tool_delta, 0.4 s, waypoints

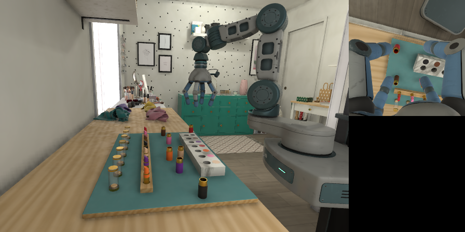R 122 104 883, 0 100 0, -37 0 -93, 83, tips 0 -49 158, 53 0 158, 0 53 158, -53 0 158. Base. Camera 282, 0 20 98, 100 -2 0

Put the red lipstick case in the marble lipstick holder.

R473492547501499513463t500520500i480500500m500480500r520500500 B500500500
